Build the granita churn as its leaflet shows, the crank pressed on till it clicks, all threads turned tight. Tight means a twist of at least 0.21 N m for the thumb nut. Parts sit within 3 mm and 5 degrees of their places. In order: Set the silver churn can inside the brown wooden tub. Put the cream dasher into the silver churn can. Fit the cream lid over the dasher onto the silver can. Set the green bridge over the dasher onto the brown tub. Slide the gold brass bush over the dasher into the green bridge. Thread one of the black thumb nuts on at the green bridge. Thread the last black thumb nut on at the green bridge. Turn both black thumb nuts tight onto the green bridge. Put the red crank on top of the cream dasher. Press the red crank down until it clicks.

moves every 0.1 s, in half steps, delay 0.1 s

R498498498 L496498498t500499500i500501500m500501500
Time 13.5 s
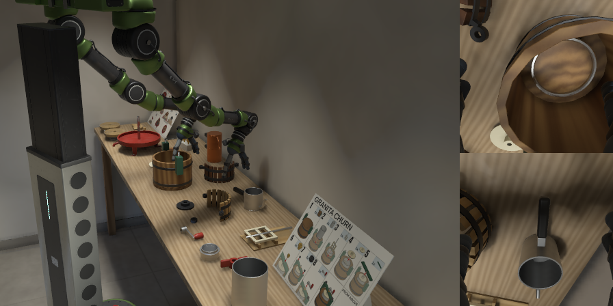C520 R508704746500600500567500574126t500425646i512574647m488574647e465618699 L447704796500600500433500426126t500575645i512426647m488426647e392619761

R506492508510500490500 L504488504500496502500t500495500i500505500m500505500
R518484522526500476500 L512470514500488504500t500496500i500502500m500502500
R516472518540502466500 L520456524500480504500t500489504i500508503m500508503
R502462500546502459500 L520452530502474504500t500498500i500501500m500501500
R486456480546504459500 L518454532502468504500t500487503i500511503m500511503
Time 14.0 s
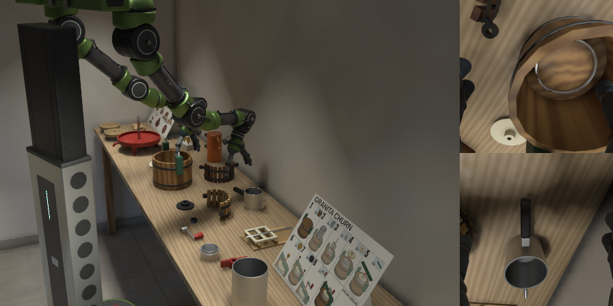C520 R511701749515598516566478572126t500425646i512574647m488574647e456628689 L450699799498600500440499420117t500567648i512432648m488432648e395614765

R476452466544506461500 L518454532502466502500t500477503i500518503m500518503
R471454442540522468500 L512462540504450498500t500504498i500497498m500497498
R469458412538544476500 L507470550504432494500i500492497m500492497
R469468384532564488500 L491482554504414492500
R468476368526578502500 L473488550504404492500
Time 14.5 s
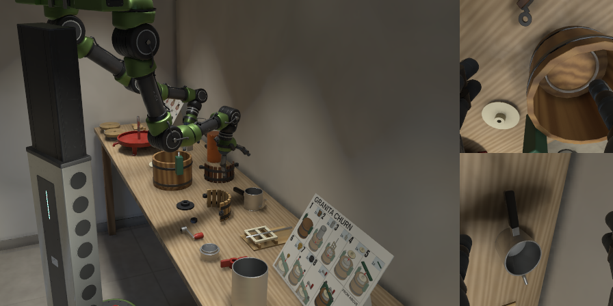C520 R507693740538586535567449553126t500425646i512574647m488574647e440641670 L453693807498600501467501406114t500566647i512434648m488434648e397609770

R468484362520586512500 L448490541502400496500
R468488362516590518500 L426482531500398502500
R470492362514592522500 L410476523500398504500
R470492362512592524500 L402472517500398506500
R470492362512594526500 L398472515500398504500
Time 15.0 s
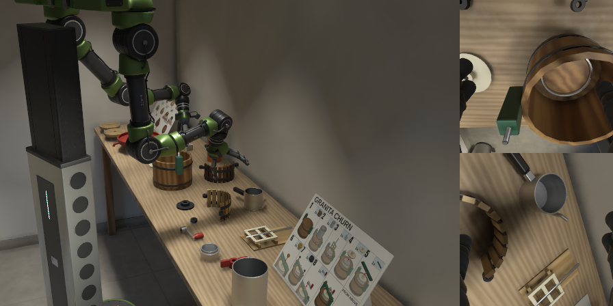C520 R502690713547586520588452499126t500425646i512574647m488574647e423645651 L442690815497600502535503406121t500569645i512431647m488431647e380623768

R468490362512596528500 L398472513502398500500
R466490362512600530500 L398472513502398498500
R466490364512604534500 L400470511502398496500
R464490364514608536500 L400468511502400496500
R464492364516610538500 L402468509502404496500
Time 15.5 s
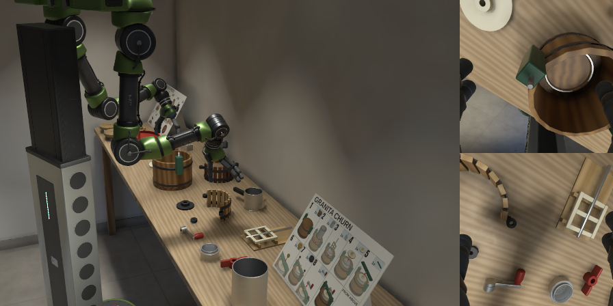C520 R496689685535594500573472438126t500425646i512574647m488574647e409644645 L422684818497600500587503451121t500569645i512431647m488431647e361636756

R464492366518614538500 L414472507500416496500
R466492372518614538500 L430476505500432496500
R469492388518602536500 L454484503500454498500
R475492410516586530500
R483494440512558520500 L490496500
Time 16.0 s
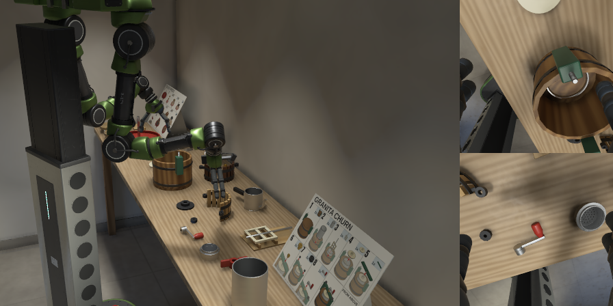C520 R488687660507600497514496401126t500425646i512574647m488574647e402643651 L407680819500600500600500499121t500569645i512431647m488431647e350642745

R490498466506532510500 L496498500502496500500
hold
hold
R498498498
hold
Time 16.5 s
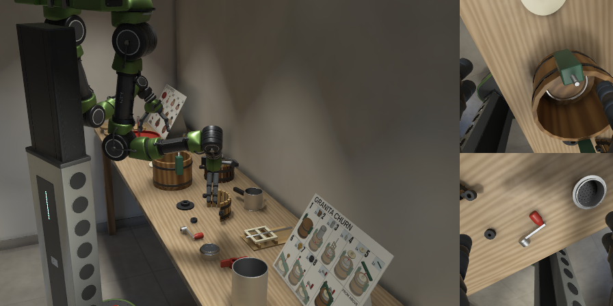C520 R487687654500600500494500400126t500425646i512574647m488574647e402643654 L407680819500600500600500502121t500569645i512431647m488431647e350642744

hold
hold
hold
L498498496
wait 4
B501496497
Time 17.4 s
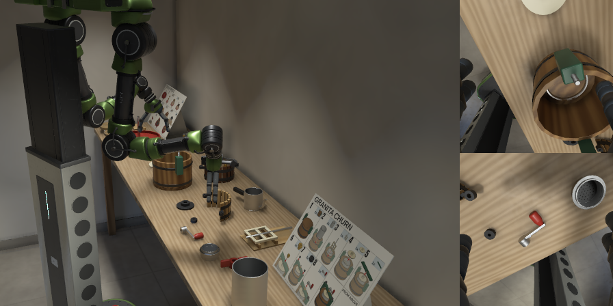C520 R487687654500600500495500400126t500425646i512574647m488574647e402643654 L407679819500600500600500502121t500569645i512431647m488431647e349642744

B502487489
B503476480
B504465471
B505455462
B506446455
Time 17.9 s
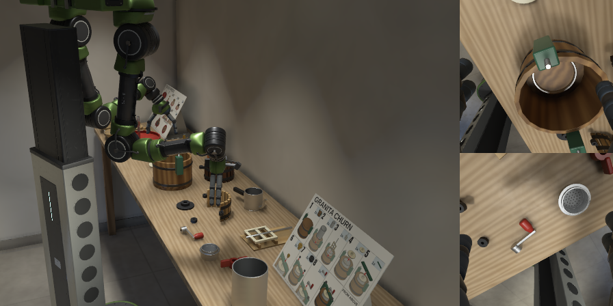C520 R492686644501600499489499401126t500425646i512574647m488574647e409643646 L421680812500600500600500496121t500569645i512431647m488431647e361642740

B506441451
B506438449
B506438448
B506439448
B506443451
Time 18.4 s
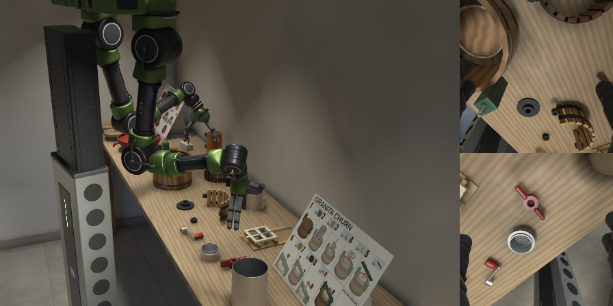C520 R511687601500600500471500404126t500425646i512574647m488574647e428643620 L471680779500600500598500478121t500569645i512431647m488431647e398642720

B506448456
B505456463
B504465471
B503476480
B502488490
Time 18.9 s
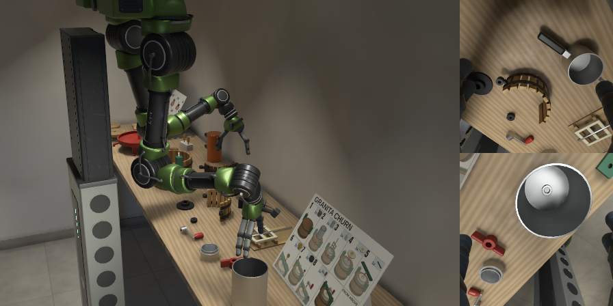C520 R519687563500600500457500410126t500425646i512574647m488574647e439643595 L507679745499600501593501464121t500569645i512431647m488431647e425642698

hold
hold
hold
hold
hold
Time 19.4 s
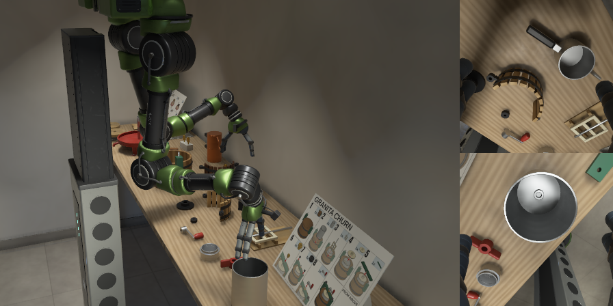C520 R518687560500600499456500410126t500425646i512574647m488574647e440643592 L510680743500600500593500462121t500569645i512431647m488431647e428642696

hold
hold
hold
hold
hold
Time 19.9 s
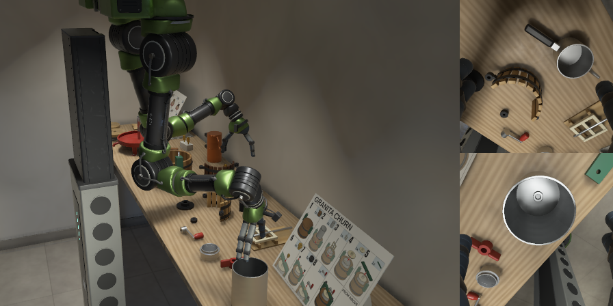C520 R519687559500600500456500410126t500425646i512574647m488574647e441643592 L510679742500600501593500462121t500569645i512431647m488431647e428642696

hold
hold
R498500498500504500500
R498506496500520500500
R496514496498540500500
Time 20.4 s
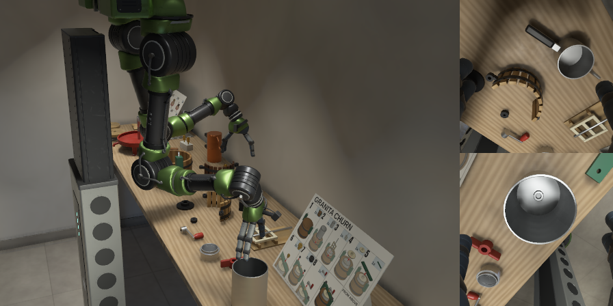C520 R519687559500600500455500411126t500425646i512574647m488574647e441643592 L510679742500600500593500462121t500569645i512431647m488431647e428642696

R494522496500564500500
R494528494500578500500
R494532494500570498500
R496534496500552498500
R496526496500530498500
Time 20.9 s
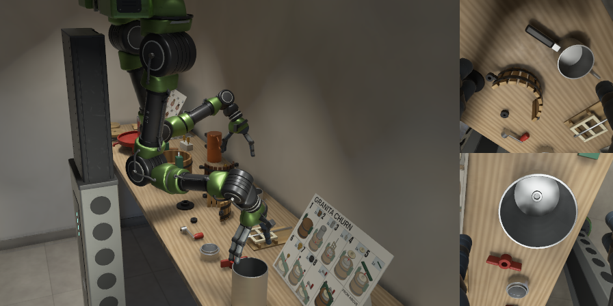C520 R519691558499600500425499434126t500425646i512574647m488574647e435641596 L510679742500600500593500462121t500569645i512431647m488431647e428642696

hold
R498506498
hold
hold
hold
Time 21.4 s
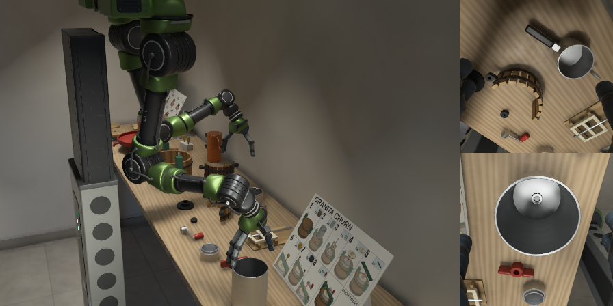C520 R518695558500600500417500445126t500425646i512574647m488574647e433640598 L510679742500600500593500462121t500569645i512431647m488431647e428642696

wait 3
R498498498
hold
hold
R496524500
R494550500
R492570502502502500500
R494574500
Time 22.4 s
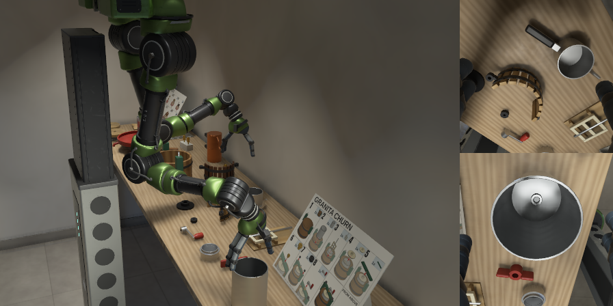C520 R518699558500600500417500445126t500425646i512574647m488574647e433640598 L510679742500600500593500462121t500569645i512431647m488431647e428642696

R496566500
R498552498
R498532498
hold
R498506500
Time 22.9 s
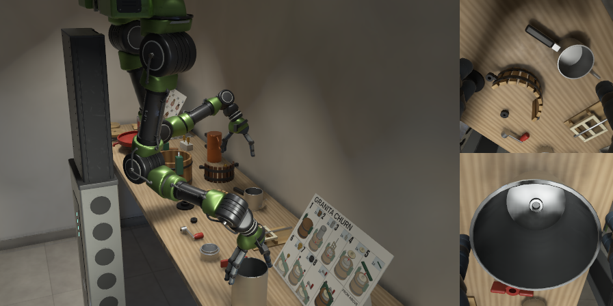C520 R518710558500600501416500445126t500425646i512574647m488574647e433640598 L510679742500600500593500462121t500569645i512431647m488431647e428642696

Rt500504500i500496500m500496500
Rt500505500i500495500m500495500
hold
Rt500504500i500496500m500496500
Rt500504500i500496500m500496500
Rt500504500i500496500m500496500
Rt500504500i500496500m500496500
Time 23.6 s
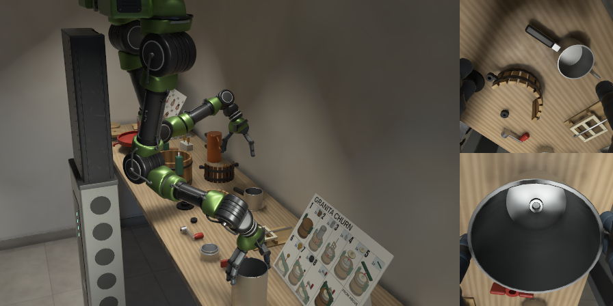C520 R518710558500600501416500445116t500433646i512566647m488566647e433640597 L510679742500600500593500462121t500569645i512431647m488431647e428642696

Rt500499500i500496500m500496500
Ri500496500m500496500
Ri500496500m500496500
Rt500499500i500496500m500496500
Ri500496500m500496500
Rt500505501i500498500m500498500
Rt500517503i500490501m500490501
Rt500528503i500482501m500482501
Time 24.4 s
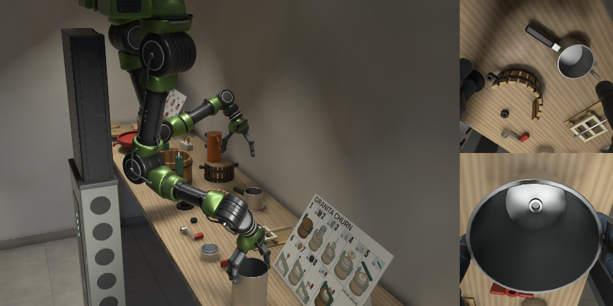C520 R517710558500600501416500445108t500433646i512559647m488558647e433640597 L510679742500600500593500462121t500569645i512431647m488431647e428642696

Rt500529502i500478501m500478501
Rt500527501i500474500m500475500
Rm500474500
Ri500473500
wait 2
R498484498 L508504470500508500500
R498470498 L519508438500514498500
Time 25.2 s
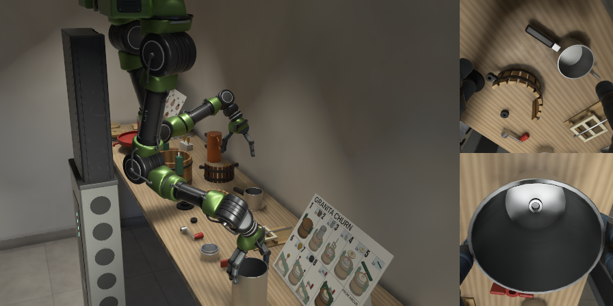C520 R518710558500600500416500445102t500439646i512558647m488558647e433640597 L510679742500600500593500462121t500569645i512431647m488431647e428642696

R498452498 L529514402502524498500
R498444498 L537516382502528498500
R498444498 L538518368500532498500
R498454500 L540520364500534498500
R500470500 L538520362500536498500
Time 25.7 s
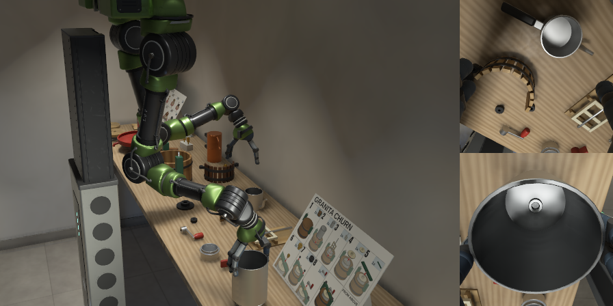C520 R517703558500600500416500445102t500439646i512558647m488558647e433640598 L516682725501600501586500449121t500569645i512431647m488431647e427643691

L536520362500536498500
L534520362498536498500
R498496500 L534520360498534498500
L534520360498534498500
L532520360498534500500
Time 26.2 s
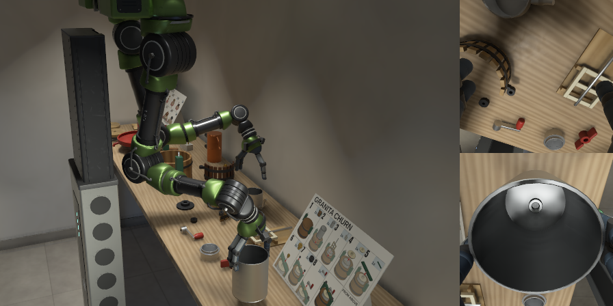C520 R518699558500600500416500445102t500439646i512558647m488558647e432640598 L524686697501600501571500430121t500569645i512431647m488431647e428643686

L530522360498534500500
L530524362498534500500
L526540368498532502500
L523560380498528502500
L517588402498522502500
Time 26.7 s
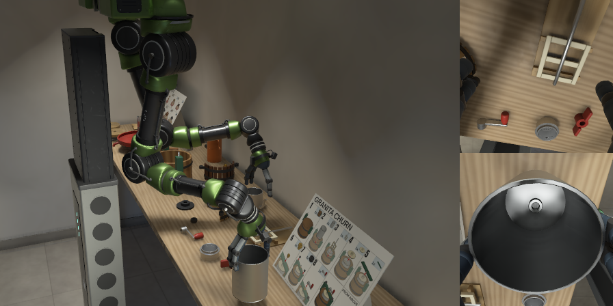C520 R518699558500600501416500445102t500439646i512558647m488558647e432640598 L531692670501600501553500415121t500569645i512431647m488431647e435642682

L511606428498516500500
L503606456498510500500
L500590478
L498560492
hold
